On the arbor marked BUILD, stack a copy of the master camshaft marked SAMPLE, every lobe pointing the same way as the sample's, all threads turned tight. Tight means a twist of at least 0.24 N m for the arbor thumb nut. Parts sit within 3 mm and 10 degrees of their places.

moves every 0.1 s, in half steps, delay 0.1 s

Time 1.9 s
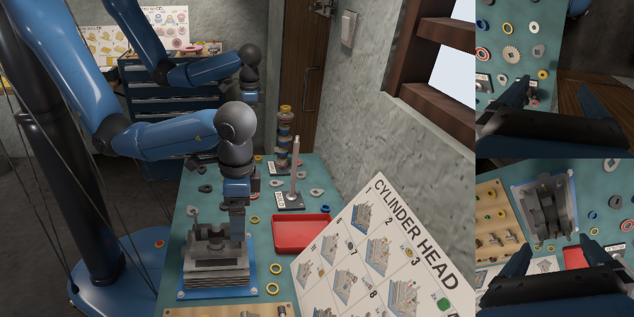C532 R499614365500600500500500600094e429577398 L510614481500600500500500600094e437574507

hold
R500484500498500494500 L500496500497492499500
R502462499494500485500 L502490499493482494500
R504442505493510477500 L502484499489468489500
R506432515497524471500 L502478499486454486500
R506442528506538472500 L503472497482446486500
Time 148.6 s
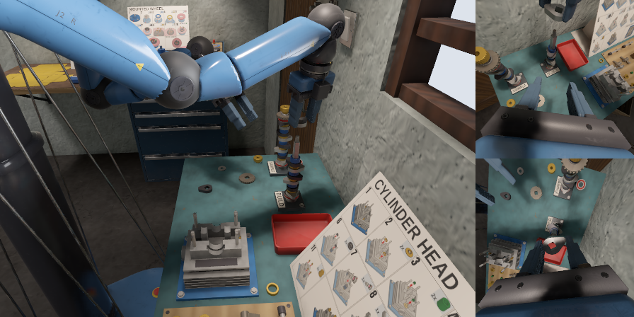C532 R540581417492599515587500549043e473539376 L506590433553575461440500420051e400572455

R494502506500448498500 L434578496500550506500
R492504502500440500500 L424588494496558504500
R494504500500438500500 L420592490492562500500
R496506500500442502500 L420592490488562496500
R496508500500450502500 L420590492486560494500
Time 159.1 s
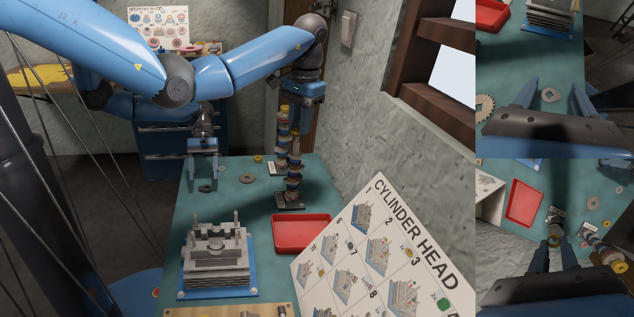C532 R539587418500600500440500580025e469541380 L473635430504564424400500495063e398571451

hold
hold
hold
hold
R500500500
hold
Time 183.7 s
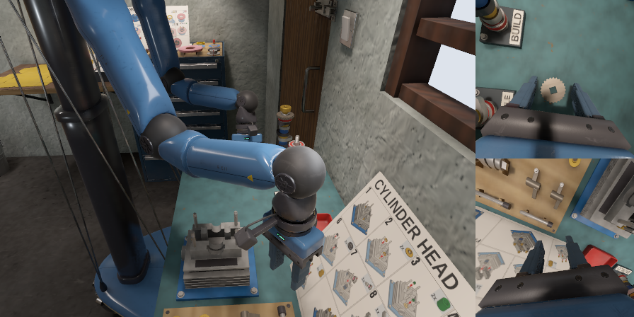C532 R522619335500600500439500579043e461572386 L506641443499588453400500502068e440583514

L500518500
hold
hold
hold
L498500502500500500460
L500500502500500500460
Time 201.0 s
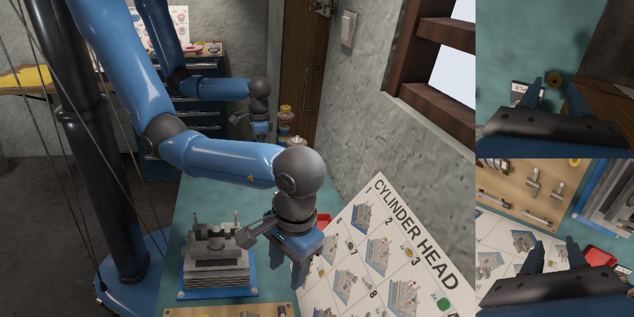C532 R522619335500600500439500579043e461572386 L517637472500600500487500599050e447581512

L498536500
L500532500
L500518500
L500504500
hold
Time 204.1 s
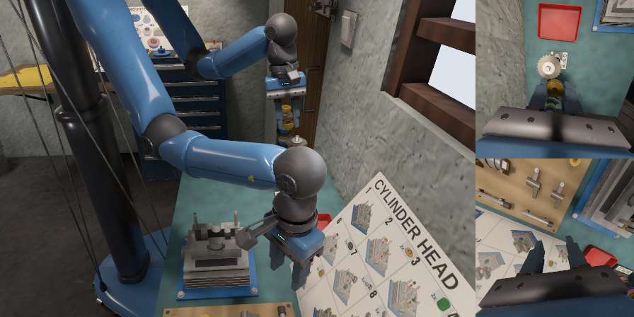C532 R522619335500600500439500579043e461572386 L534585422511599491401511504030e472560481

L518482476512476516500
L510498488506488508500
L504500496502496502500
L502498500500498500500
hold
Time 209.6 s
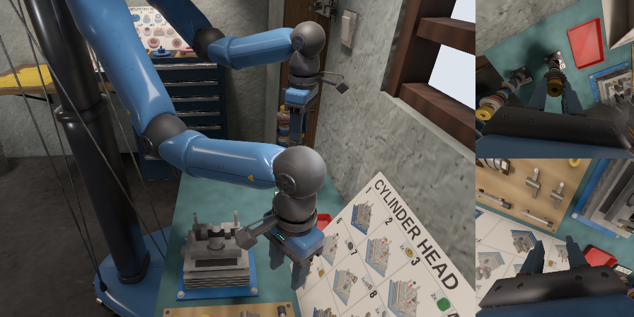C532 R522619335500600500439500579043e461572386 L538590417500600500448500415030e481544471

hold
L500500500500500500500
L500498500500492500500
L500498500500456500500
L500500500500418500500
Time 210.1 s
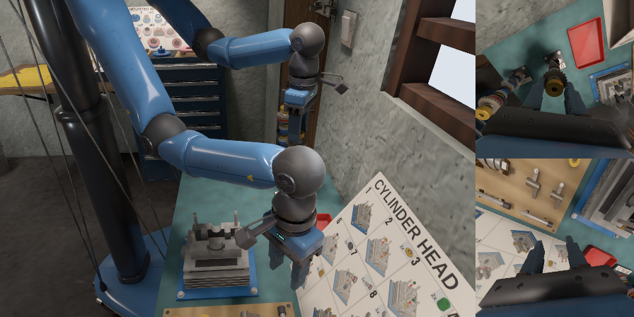C532 R521619335500600500439500579043e461572386 L538591417500600500450500414040e481544471

L500500500500402500500
L500498500500398500500
L498498500500398500500
L498500500500398500500
L500500500500398500500
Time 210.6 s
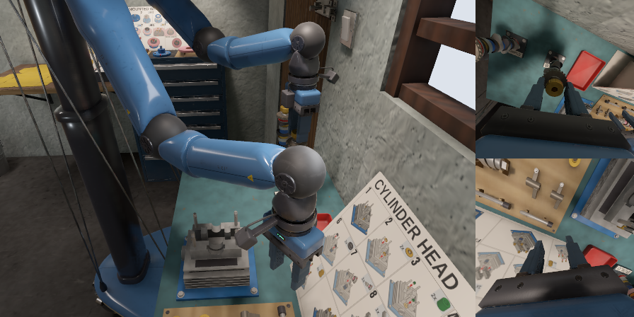C532 R522619335500600500439500579043e461572386 L538591417500600500535500406040e481544471

L502500500500396500500
L500498500500396500500
L500498500500398500500
L500500500500398500500
L500500500500398500500
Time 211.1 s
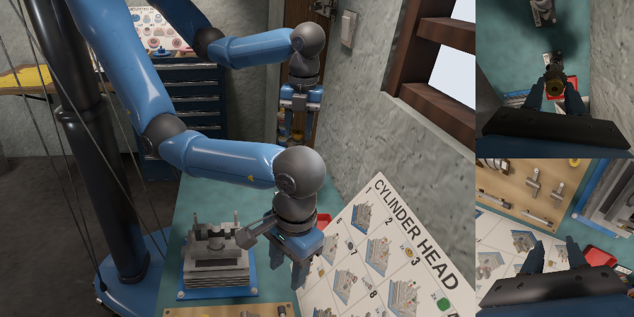C532 R522619335500600500439500579043e461572386 L538591416500600500597500476040e481544471

L500500500500396500500
L500498500500396500500
L500498500500398500500
L500500500500398500500
L500500502500398500500
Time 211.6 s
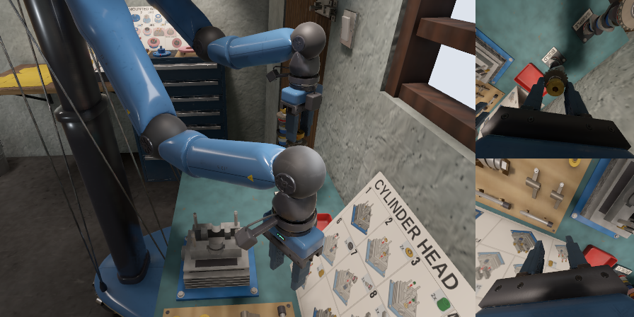C532 R522619335500600500439500579043e461572386 L538591416500600500574500567040e481544471

L500498502500398500500
L500500502500398500500
L500500502500398500500
L500500502500396500500
L500498500500398500500
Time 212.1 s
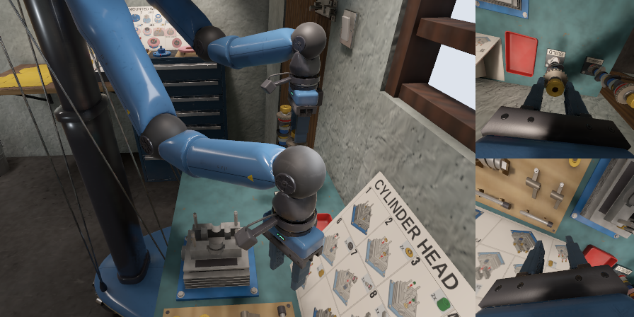C532 R522619335500600500439500579043e461572386 L538591417500600500486500599040e481544471

L500498500500398500500
L498500500500398498500
L498500502500398498500
L498500502500396500500
L500500500500396500500
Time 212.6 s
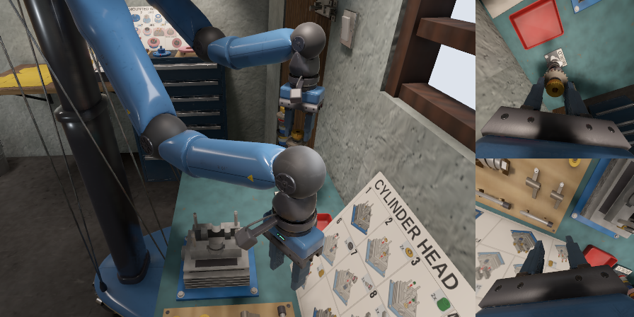C532 R522619335500600500439500579043e461572386 L538591417500600500410500544040e481544471

L500500500500398500500
L498498500500398500500
L498498500500404500500
L498500500500442498500
L500500500500480498500
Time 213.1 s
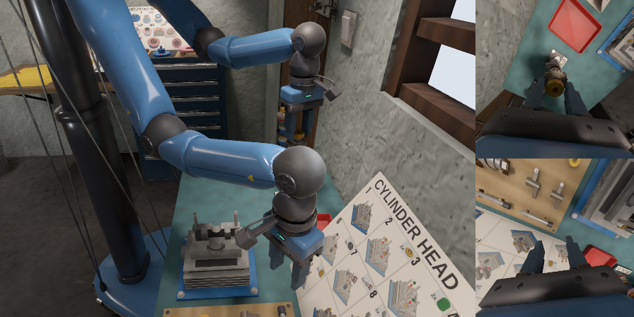C532 R522619335500600500439500579043e461572386 L538591417500600500413500451040e481544471

hold
hold
L498500502500500500488
hold
L500500500
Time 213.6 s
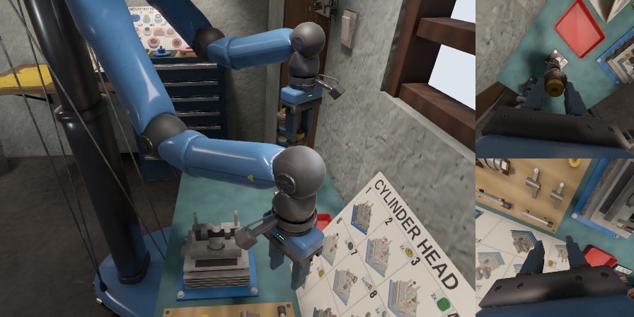C532 R522619335500600500439500579043e461572386 L538591417500600500418500443040e481544471

hold
L500498500500508500500
L500498500500544500500
L500498500500582500496
L500498500500600500500
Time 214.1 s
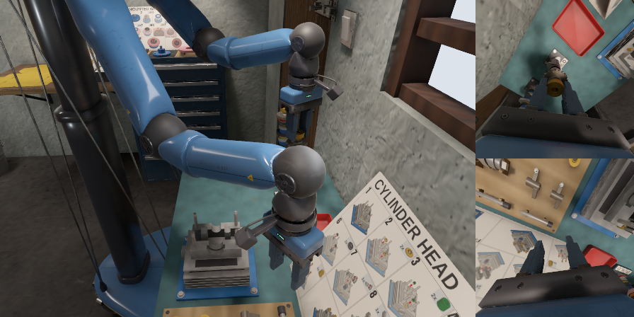C532 R522619335500600500439500579043e461572386 L538591417500600500410500456031e481544471

L500498500500602500500
L500498498500602500500
L500498498500604502500
L500498498500604502500
L500498500500602500500
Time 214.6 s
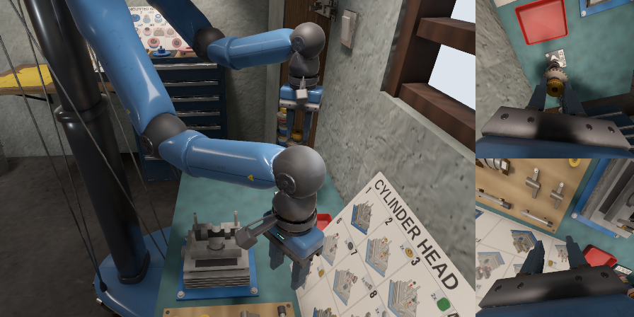C532 R522619335500600500439500579043e461572386 L538591417500600500412500548031e481544471

L500498500500602500500
L500498498500604500500
L500498498500604500500
L500498498500602500500
L500498498500602500500
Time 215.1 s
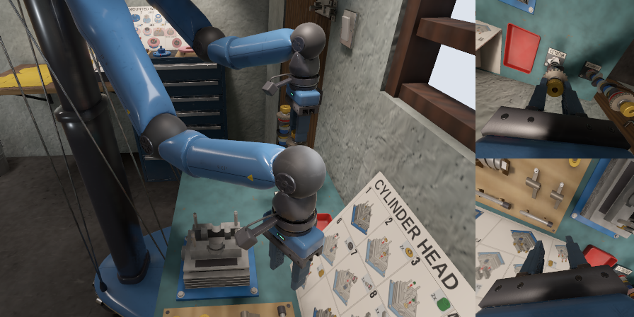C532 R522619335500600500439500579043e461572386 L538591417500600500491500600031e481544471

L500498498500602500500
L500498498500602500500
L500498498500604500500
L500498498500604500500
L498498498500602500500
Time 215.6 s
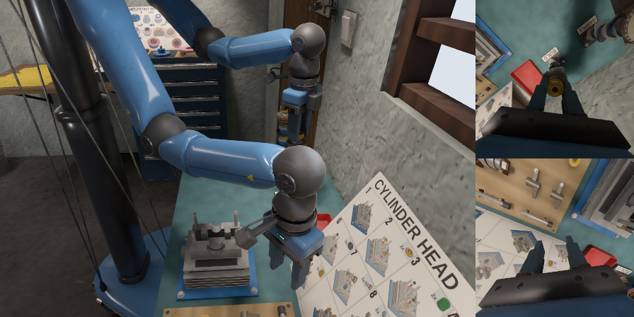C532 R522619335500600500439500579043e461572386 L538591417500600500578500563031e481544471

L498498500500602500500
L498498500500602500500
L498498500500602500500
L500498500500604500500
L500498500500604500500
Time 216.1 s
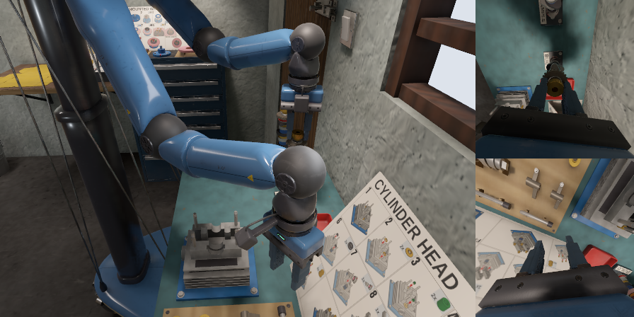C532 R522619335500600500439500579043e461572386 L538591417500600500596500472031e481544471

L500498500500602500500
L500498500500602500500
L500498500500604500500
L500498500500604500500
L500498500500602500500
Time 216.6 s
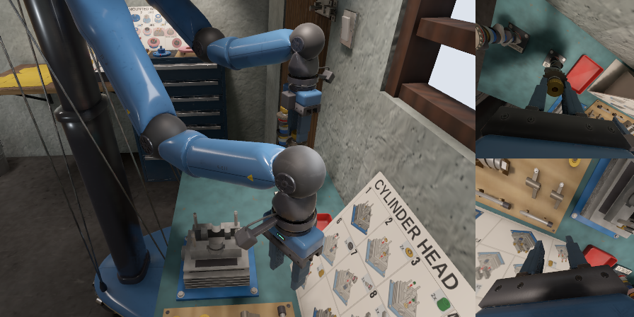C532 R522619335500600500439500579043e461572386 L538591417500600500530500404031e481544471

L500498500500602500500
L500498500500596500500
L500498500500560500500
hold
hold
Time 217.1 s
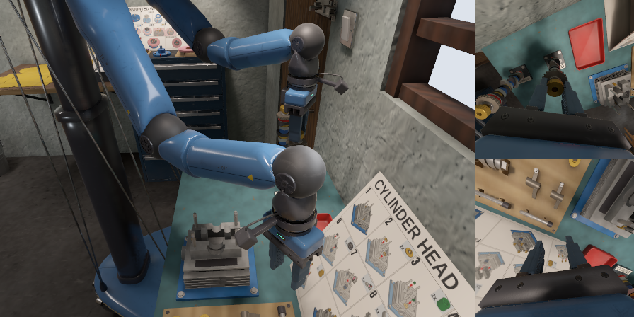C532 R522619335500600500439500579043e461572386 L538591417500600500449500414031e481545472

L500498500500500500500
hold
L500498500500500500510
hold
hold
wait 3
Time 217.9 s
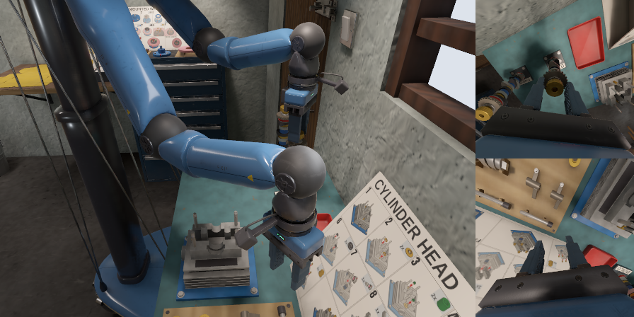C532 R522619335500600500439500579043e461572386 L538591417500600500448500415041e481545472

L500500500500494500500
L500500500500458500500
L498500500500418500500
L498500500500400500500
L500500500500398500500
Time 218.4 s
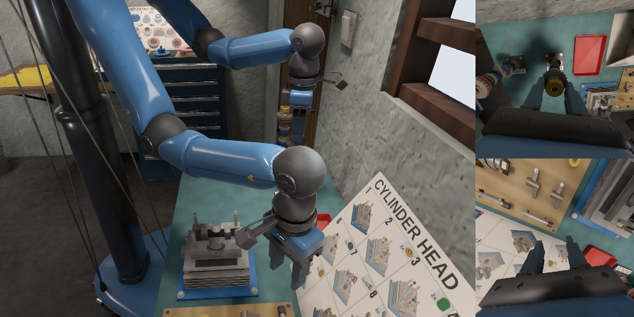C532 R522619335500600500439500579043e461572386 L538591417500600500487500401041e481545471

L500498500500398500500
L500498500500396500500
L500500498500398500500
L500500498500398500500
L500500500500396500500
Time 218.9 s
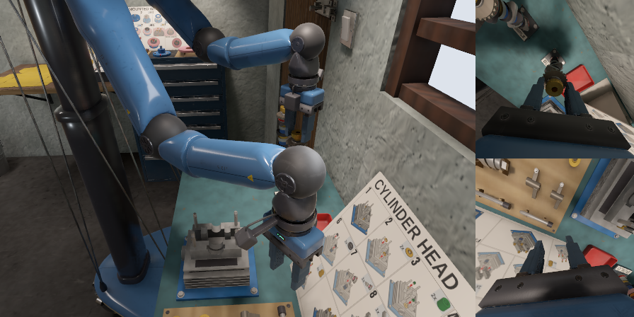C532 R522619335500600500439500579043e461572386 L538591416500600500575500433041e481544471

L500498500500396500500
L500498500500398500500
L500500500500398500500
L500500502500398500500
L500498502500398500500
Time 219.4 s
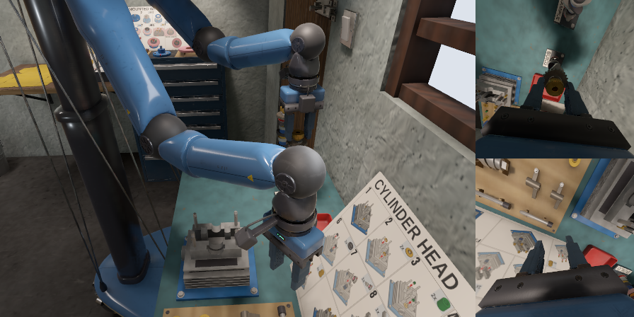C532 R522619335500600500439500579043e461572386 L538591416500600500597500525041e481544471

L500500500500398500500
L500500500500396500500
L500498502498398500500
L500498502498398500500
L500500502500396500500
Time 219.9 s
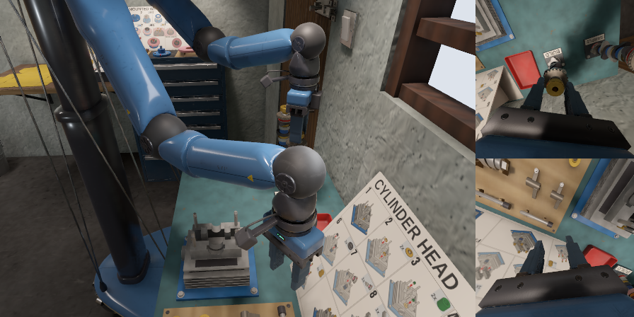C532 R522619335500600500439500579043e461572386 L538591417500600500534500594041e481544471

L500500500500396500500
L500500500500398500500
L500500500500398500500
L500498502500398500500
L498498502500398500500
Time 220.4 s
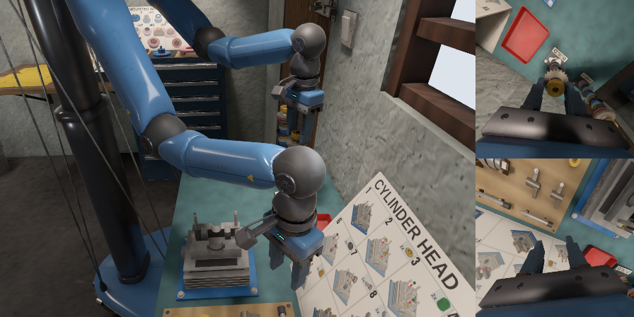C532 R522619335500600500439500579043e461572386 L539591417500600500441500581041e481544471

L498500502500398500500
L498500500500398500500
L498500500500396500500
L498498500500396500500
L498500500500398500500
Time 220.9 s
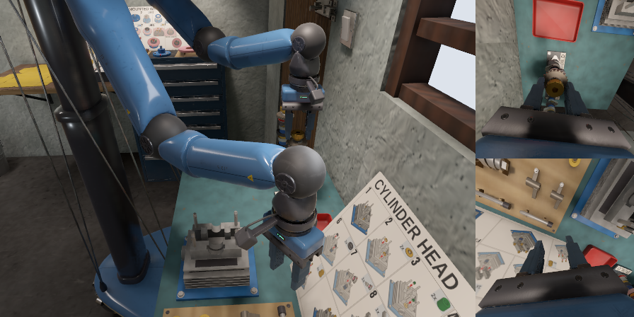C532 R522619335500600500439500579043e461572386 L538591417500600500400500496041e481544471

L500500500500406498500
L500500500500440498500
hold
hold
hold
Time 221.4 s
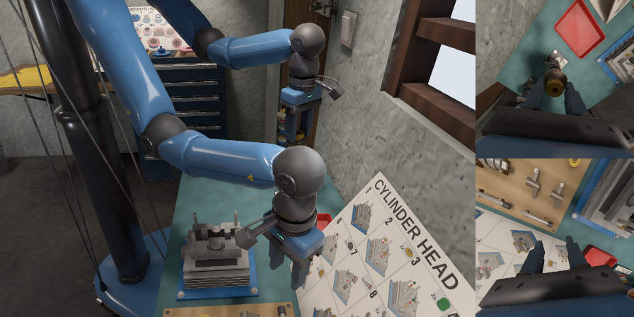C532 R522619335500600500439500579043e461572386 L538591417500600500417500444041e481544471

L500498502500500500487
hold
hold
L498500500
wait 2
L500500500500524500500
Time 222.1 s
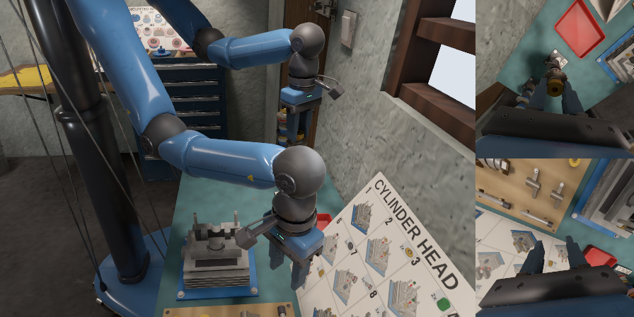C532 R522619335500600500439500579043e461572386 L538591417500600500417500444031e481544471

L500500500500564500500
L500500500500592500500
L500500500500602500500
L500500500500604500500
L500500500500604500500
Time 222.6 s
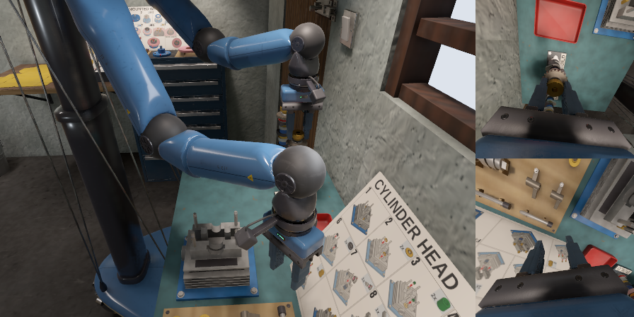C532 R522619335500600500439500579043e461572386 L538591417500600500401500511031e481544471

L500500500500602500500
L502500500500602500500
L502500500500602500500
L502500498500604500500
L500500498500602500500
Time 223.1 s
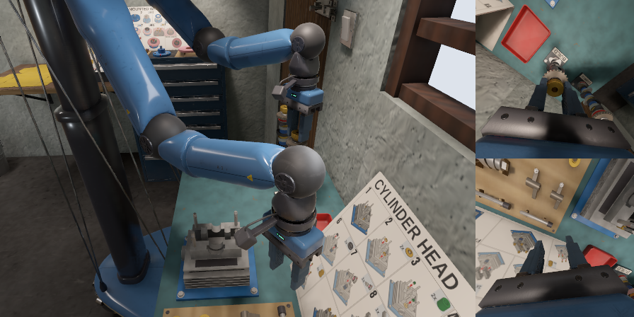C532 R521619335500600500439500579043e461572386 L538591417500600500454500589031e481544471

L500500498500602500500
L500500498500602500500
L500500498500604500500
L500500498500604500500
L500500498500602500500
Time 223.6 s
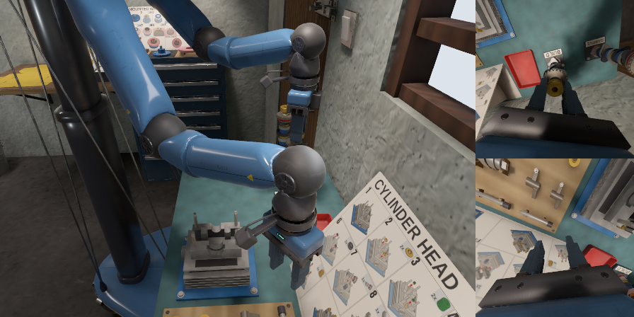C532 R522619335500600500439500579043e461572386 L538591417500600500548500588031e481544471

L500500498500602500500
L500500498500602500500
L500500498500604500500
L500500498500604500500
L500500498500602500500
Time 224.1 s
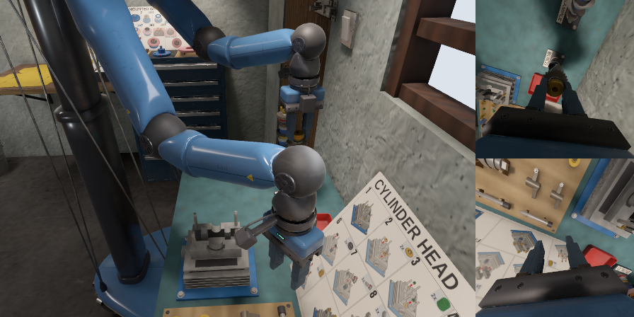C532 R522619335500600500439500579043e461572386 L538591417500600500600500510031e481544471

L500500498498602500500
L500500498498604500500
L498500498500604500500
L498500500500602500500
L500500500500602500500
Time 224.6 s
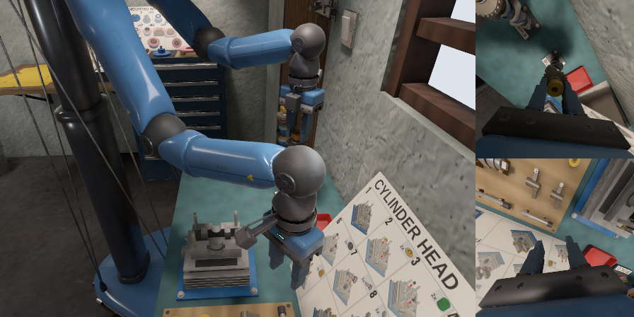C532 R522619335500600500439500579043e461572386 L538591417500600500564500423031e481544471

L500500500500604500500
L500500500500604500500
L500500500500602500500
L500500500500602500500
L500500500500580500500
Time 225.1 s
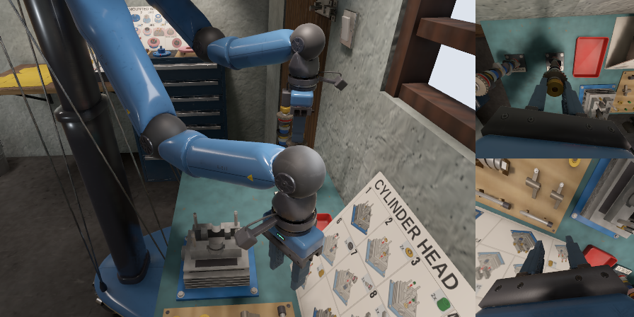C532 R522619335500600500439500579043e461572386 L538591417500600500472500404031e481544471

L500500500500538500500
hold
hold
L500500500500500500510
L500500500500500500509
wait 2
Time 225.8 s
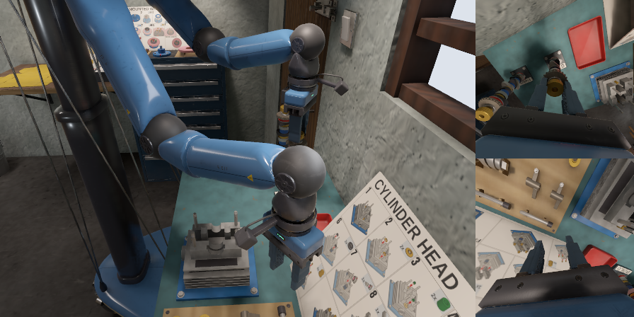C532 R522619335500600500439500579043e461572386 L538591417500600500447500415031e481544471

hold
hold
L498498500500492500500
L498498500500456500500
L498500500500418500500
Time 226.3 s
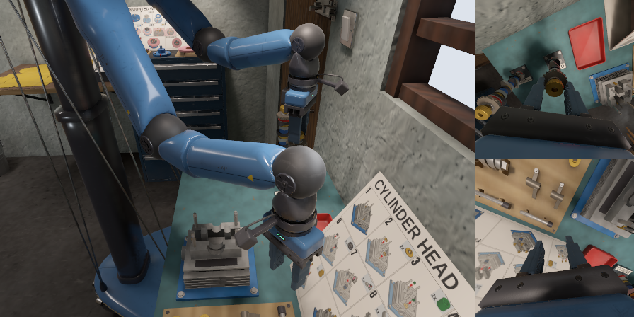C532 R522619335500600500439500579043e461572386 L538591417500600500453500411040e481544471

L500500500500400500500
L500500500500398500500
L500498500500398500500
L500500500500398500500
L500500498500396500500
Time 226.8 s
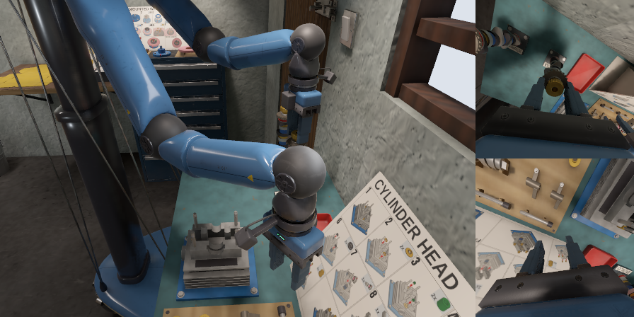C532 R522619335500600500439500579043e461572386 L538591417500600500544500410040e481544471

L500500498500398500500
L500498500500398500500
L500498500500396500500
L500500500500398500500
L500500500500398500500
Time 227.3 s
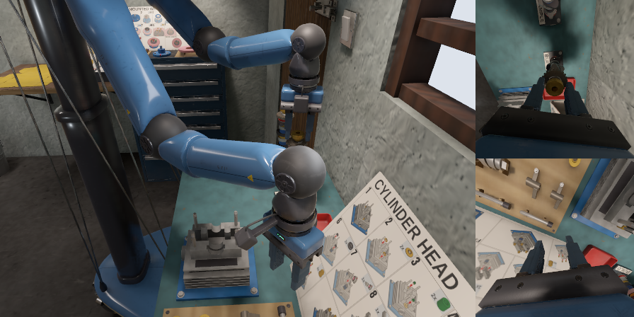C532 R522619335500600500439500579043e461572386 L538591416500600500599500486040e481544471

L500500502500398500500
L500500502500398500500
L500500500500396500500
L500498500500396500500
L500498500500398500500
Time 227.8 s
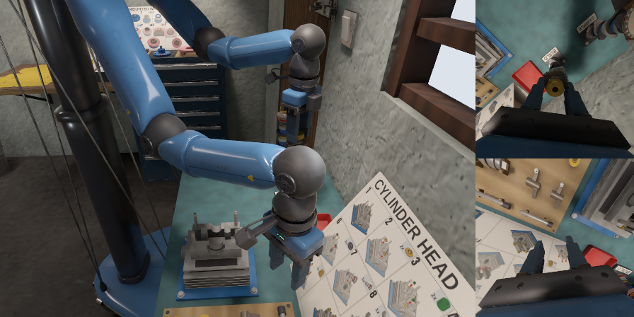C532 R522619335500600500439500579043e461572386 L538592416500600500567500575040e481544471

L500500502500398500500
L500500502500398500500
L500498502500398500500
L500498502500398500500
L500500500500396500500
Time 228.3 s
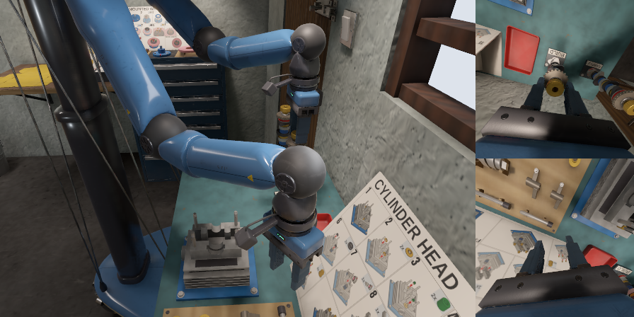C532 R522619335500600500439500579043e461572386 L538591417500600500476500597040e481544471

L500500500500398500500
L498498500500398500500
L498498502500398500500
L498500502500398500500
L498500500500396500500
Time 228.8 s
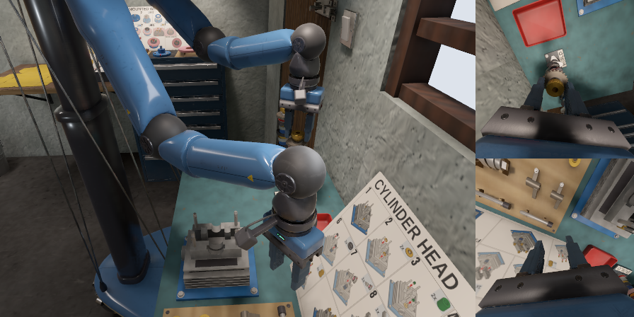C532 R522619335500600500439500579043e461572386 L538591417500600500406500535040e481544471

L498500500500396500500
L500500500500398500500
L500500500500406500500
L500498500500440498500
hold
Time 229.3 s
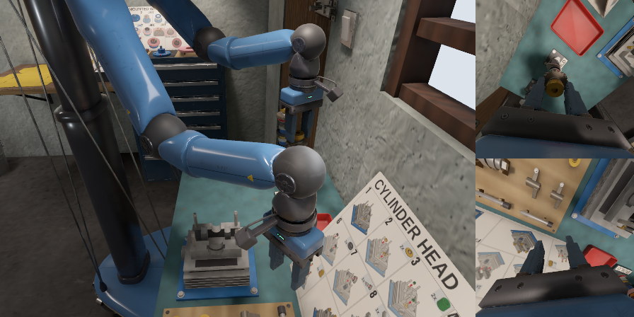C532 R522619335500600500439500579043e461572386 L538592417500600500415500447040e481544471

L498500500500498500500
hold
L500498500500500500488
hold
hold
hold
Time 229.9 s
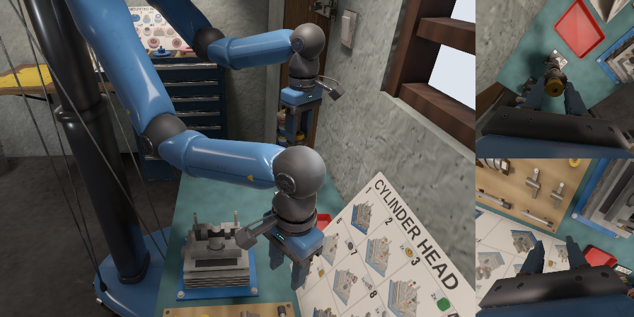C532 R522619335500600500439500579043e461572386 L538591417500600500417500444040e481544471

hold
hold
L498500502500508500496
L500500502500544500500
L500500502500582500500
